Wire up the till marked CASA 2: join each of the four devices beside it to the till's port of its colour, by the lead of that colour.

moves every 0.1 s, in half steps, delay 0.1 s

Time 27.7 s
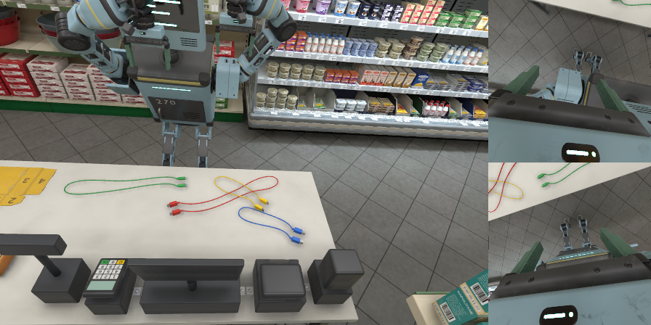C543 R430600466500600500400500501110e364582482 L500593495499600500400499500110e547576542

hold
R500494500 L501494502
R501478502e502484501 L499480504e503484497
R501460504498500501500e502464506 L499462504498500501500e504466499
R499450504e503454510 L501450502e502456501
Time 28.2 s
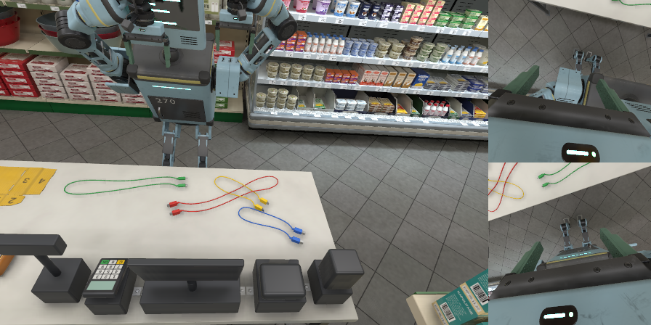C543 R430597466500600499400500501110e364581482 L500589495499600500400499500110e547575542

R499446504e504450515 L501446502e499454496
R501450502e504452513 L500452500e501456496
R499458498e502458508 L499458498e505458495
R500472494e499468498 L499468496e509460493
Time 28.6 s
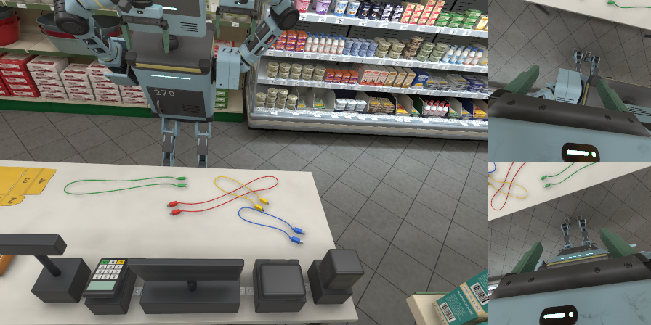C543 R430585467500600499400500501110e365569485 L501578496499600499400499500110e547565542

R500488494502500499500e496480493 L500486494502500499500e509470493
R500502494 L500500494
hold
hold
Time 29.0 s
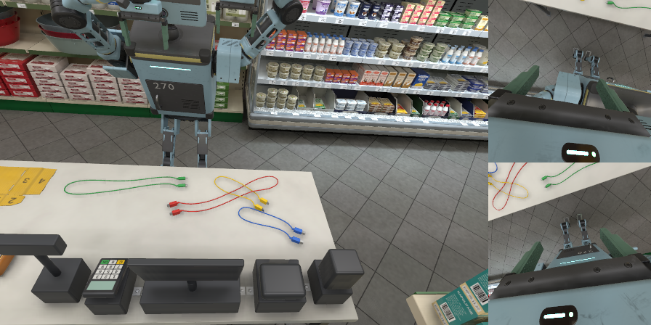C543 R430584466500600500400500501110e364565485 L500576495499600501400499500110e549558541

hold
hold
B502502500
B506506501
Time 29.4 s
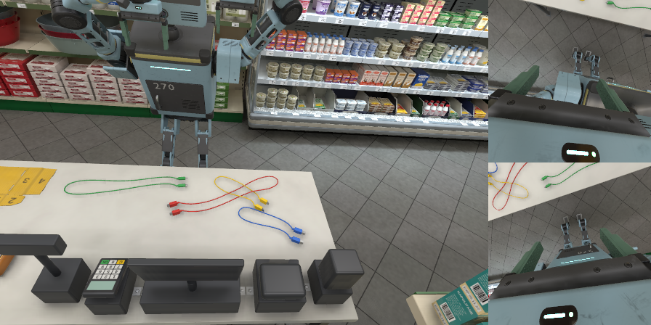C543 R430583466500600499400500501110e365565485 L500575495499600500400499500110e549559541

B511511502
B517517502
B522522502
B527526503
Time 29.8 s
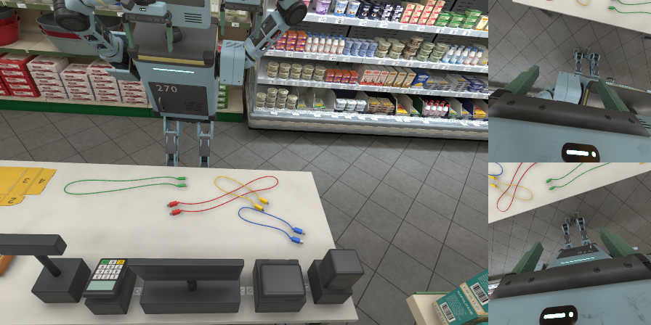C543 R436583461500600499400500500110e369565480 L506575490499600500400499500110e553559537

R501500498 B530530504
B533533505
B534535505
B535535504
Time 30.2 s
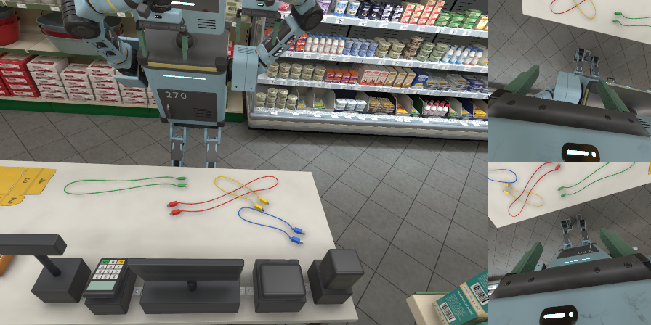C543 R450583447500600499400500499110e383565466 L521575477499600500400499498110e566559525

B536535504
B535535505
B533533505
B530530504
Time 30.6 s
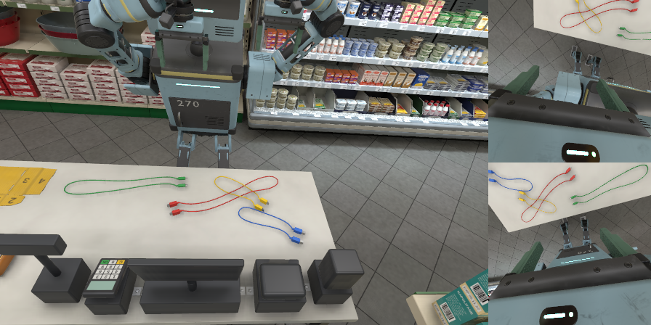C543 R467583431500600499400500498110e400565450 L537575462499600500400499497110e582559512

B527526503
B522522503
B517517502
B512512501
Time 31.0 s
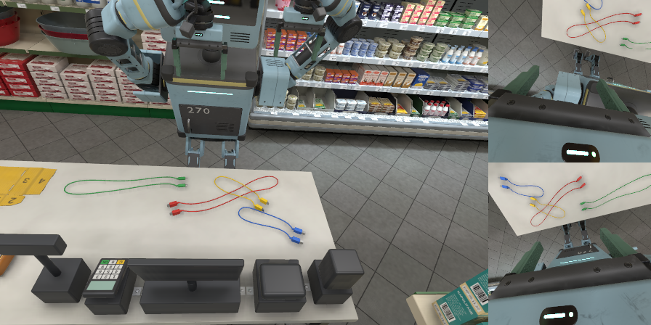C543 R480583420500600500400500497110e413565438 L549575452499600500400499496110e594559501

B506506501
hold
hold
hold
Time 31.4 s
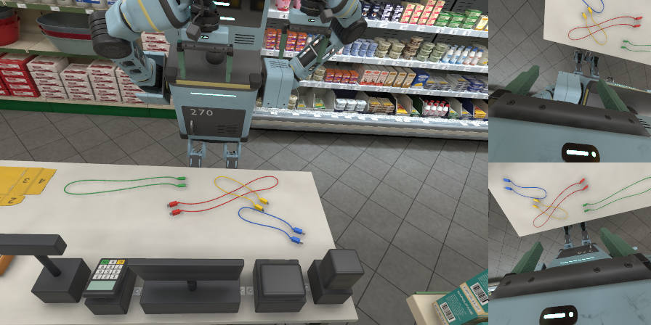C543 R482583418500600500400500497110e416565434 L552575450499600500400499496110e598559498

hold
hold
hold
hold
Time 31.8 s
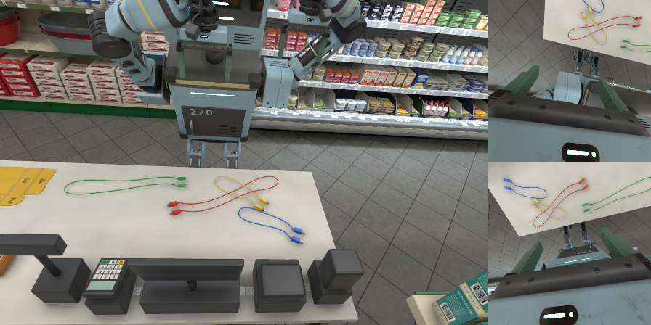C543 R482583418500600499400500497110e416565434 L552575450499600500400499496110e598559498

hold
hold
L499502498501498502500
L498502499500494506500
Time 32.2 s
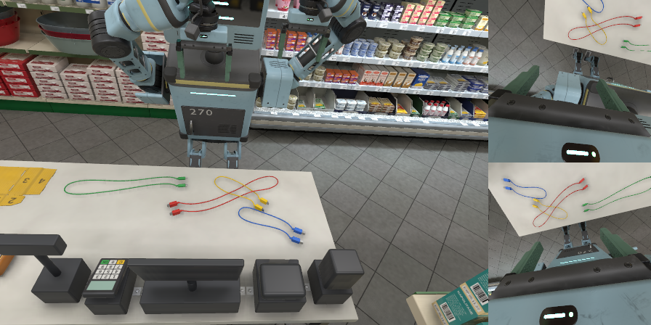C543 R482583419500600499400500497110e416565434 L552575450499600500400499496110e598559498

L498504499498492509500
L496506499499488513500
L493506498500484516500e508508514
L490506494500480523500
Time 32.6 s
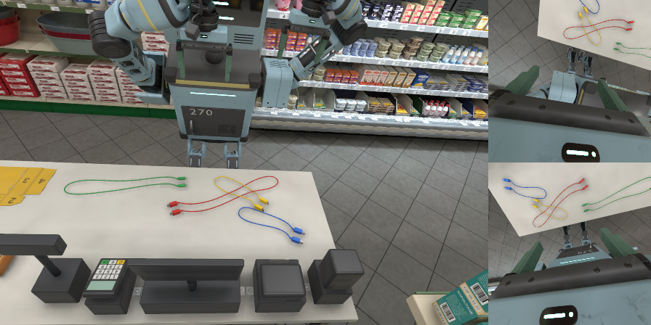C543 R482583419500600499400500497110e416565434 L551576450491600500401491488110e599560499

L490506494501476527500e516514518
L490506493502472529500e517516522
L485504492503468534500e520520521
L485502490507466540500e524526520
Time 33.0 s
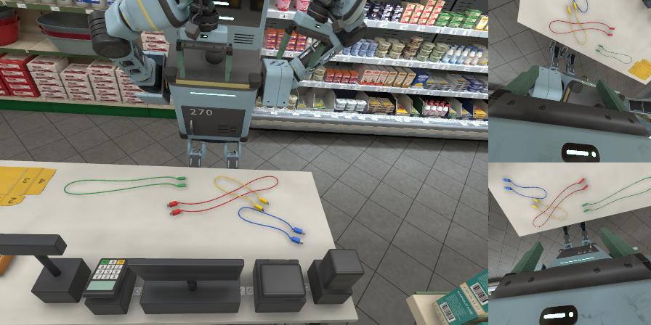C543 R482583419500600499400500497110e416565434 L548578448471596497409472469110e602563503

L484496486510464543500e524528520
L485492483513460546500e524532520
L484488482516458551500e527536522
L488482479520456557500e529540521
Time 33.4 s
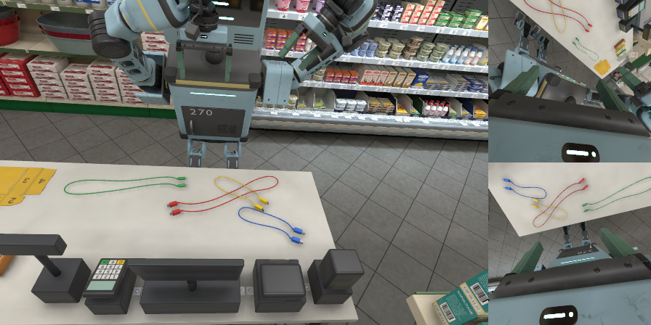C543 R482583418500600499400500497110e416565434 L545577445442581492436449442110e608569508

L492474473525456559500e529542521
L498470469532456564500e530546517
L502466464538456568500e531550514
L510462460543460571500e530552510
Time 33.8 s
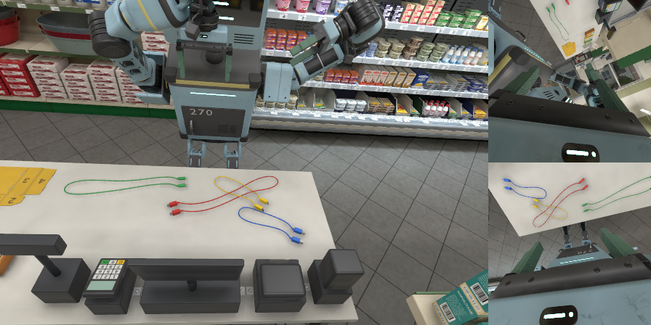C543 R482583419500600499400500497110e416565434 L543571439415550483486447417110e614578512

L521462455550462575500e527554507
L529464448556466580500e526558503
L538470444560470581500e527560499
L546478435567474583500e525560493
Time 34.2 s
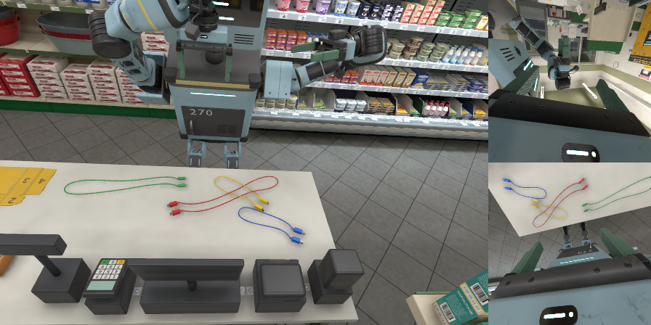C543 R482583419500600499400500497110e416565434 L548563429405506469531490405110e620590513

L548490428571480584500e521556488
L551506421576486587500e520558482
L550522419578490586500e517556479
L545542417582494585500e515558473
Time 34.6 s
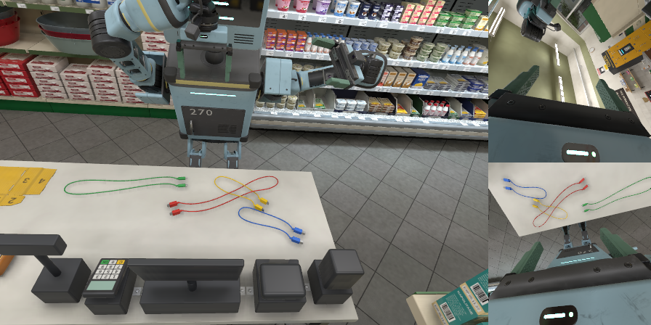C543 R482583419500600499400500497110e416565434 L558563413419472449526561425110e625602511

L534564414586498584500e514556467
L520580415585500580500e510550462
L504598418589502579500e507544459
L487610425590504577500e505540453
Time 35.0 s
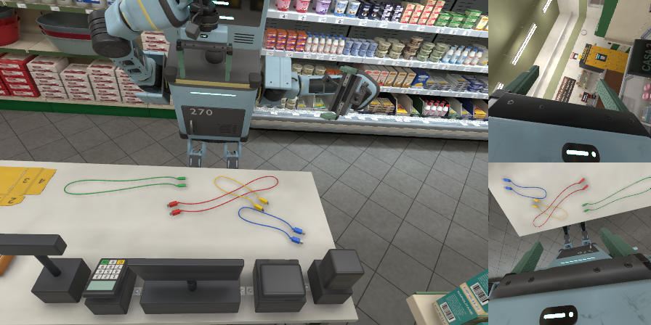C543 R482583419500600499400500497110e416565434 L564578394439468428475594479110e628614504

L469614434591506574500e501540444
L452608447588506569500e498536434
L436602458586504561500e495526429
L423598470584504553500e489516424
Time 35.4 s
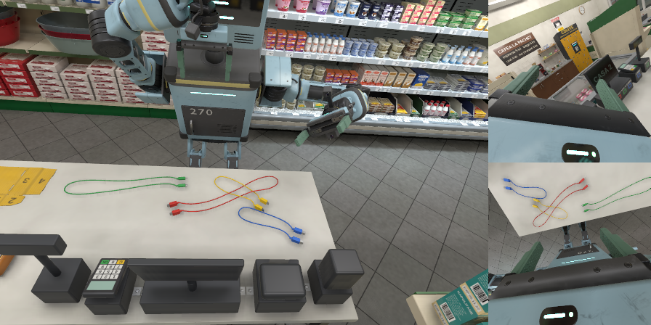C543 R482583419500600499400500497110e416565434 L555602381447492416430560538110e628623492

L415592486581502544500e485504425
L413592501581500536500e481498426
L417588515578496526500e478490427
L422590526575494516500e474482428
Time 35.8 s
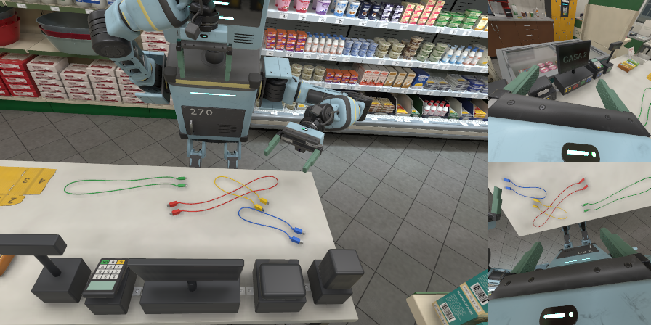C543 R482583419500600499400500497110e416565434 L537622379444527422420505560110e625625475

L433584535571490507500e473474435
L446578544566488498500e473470441
L458568549558484492500e470464446
L473564551553482487500e470464452
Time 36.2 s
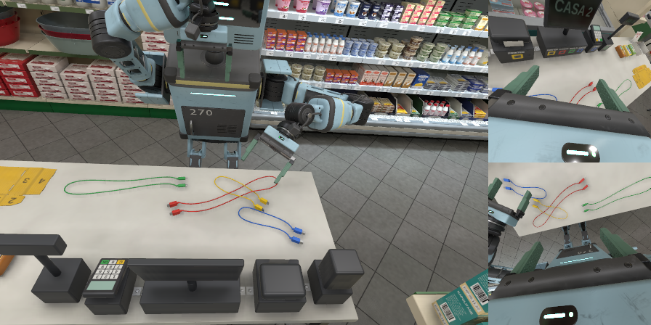C543 R482583419500600499400500497110e416565434 L523639388448561440415474546110e619620461

L485558552547480483500e472464458
L497550549540478480500e471460464
L507540546533478478500e470462469
L512534542529480477500e474464474
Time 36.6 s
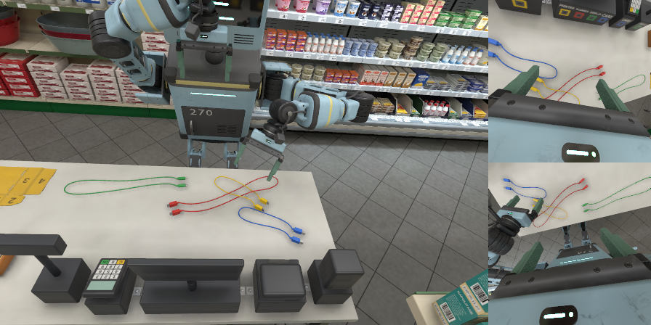C543 R482583419500600499400500497110e416565434 L521652399467584457406474523110e612612451

L517526539525480476500e475464476
L520520534521480478500e476470480
Re499498502 L520514528515482481500e480472487
L519512522512486482500e482476488
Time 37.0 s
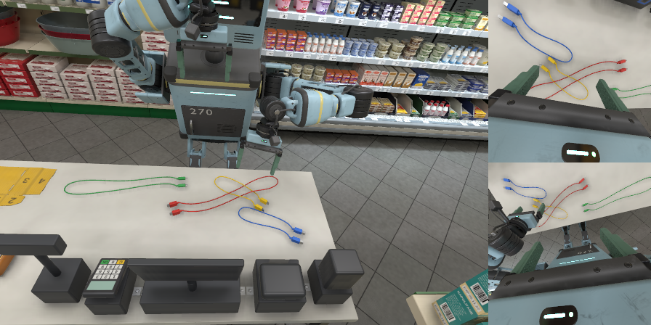C543 R482583419500600499400500497110e416565434 L525657407488594469401489505110e607604447

L517508518508488485500e488480493
L514502513505490488500
L509504510504494493500
L504500505
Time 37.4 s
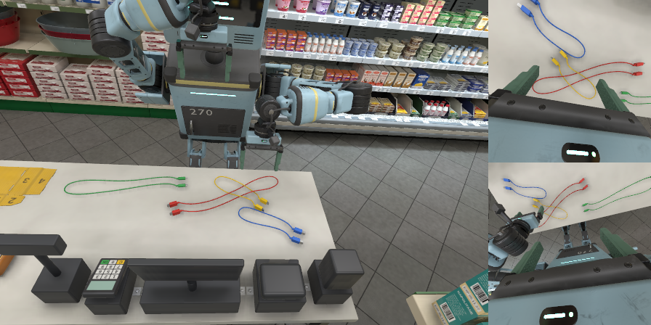C543 R482583419500600499400500497110e416565435 L528658410500596474400499496110e604600445

L502500501501500498500
hold
L499500498500500500500
hold
R499508496499498498487 L505504495501496502486
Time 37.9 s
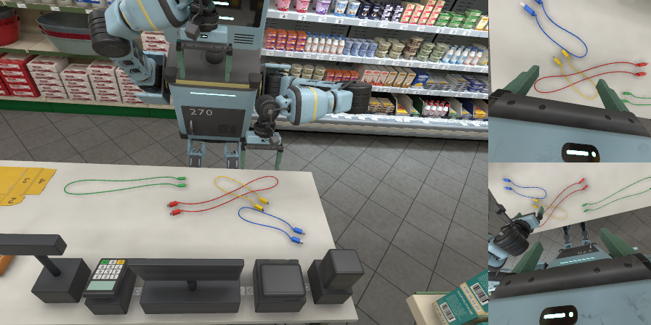C543 R482583419500600499400500497110e416565435 L529658411501597474400500495110e603600445

R495534489495496491500 L517514481502484501500
R488562480493492481473 L532524466505474503471
R482580474489488476500 L538530456507468502500
R481590470488488472484 L542532451509464502485
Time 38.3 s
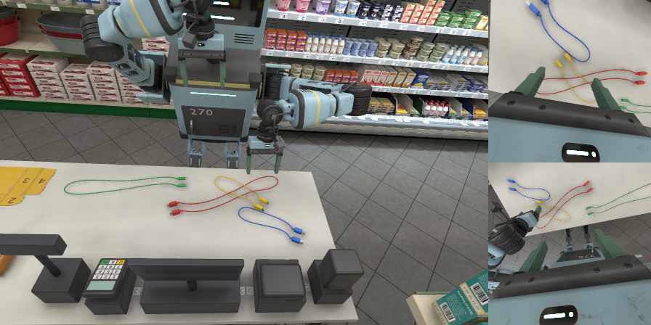C543 R481590417507600496400507493083e409569431 L532661407503597476401499485082e604602445

R484590471488488472500 L543532453509464502500e503512497
R484592471488486472488 L545532452507464502489
R484592471489486474500e423576491 L543532453505464503500
R482590472491488474491e421580499 L543532453507464504491
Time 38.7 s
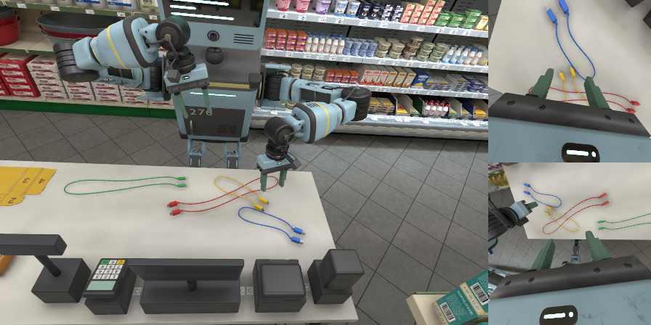C543 R477610410528595489405526481055e390585426 L542668396507598484409499458056e605606444

R482590472492490473500e428584503 L545532452507464504500
R483590469492490473494e432588511 L543532453505466505493e499508496
R484590471494492472500e436588518 L543532453504466505500e498518492
R482592472498492471496e440588523 L545534452504464505496e493522490
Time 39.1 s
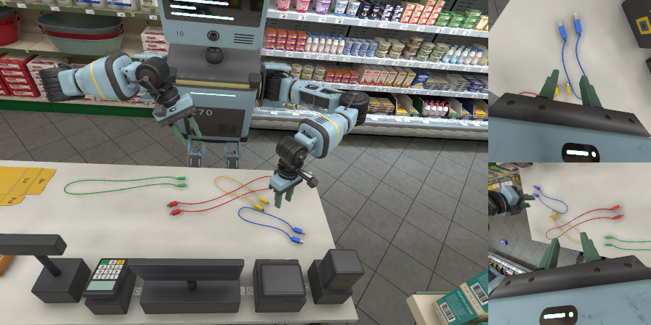C543 R474630404548587486414543471040e374603427 L551675386507599491424499436040e605609443

R482594472499492473500 L545536452506464507500e492522488
R484588471497494474500 L542528451504464507500e490520486
R482592472499494473500 L545532452504464505500
R482586474499492473500 L543532455504466505500
